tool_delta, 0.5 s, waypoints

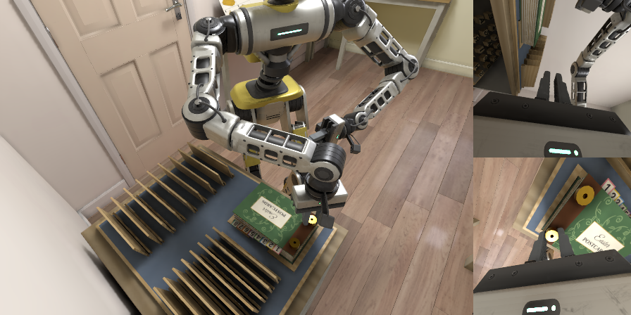R 149 567 327, 0 100 0, -99 0 -12, 23. L 172 519 554, -87 -2 -48, 5 -100 -5, 10. Base. Camera 642, -5 71 70, 100 7 0

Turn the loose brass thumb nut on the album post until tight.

R500501500500500503515 L500500500500500500500 B500500500
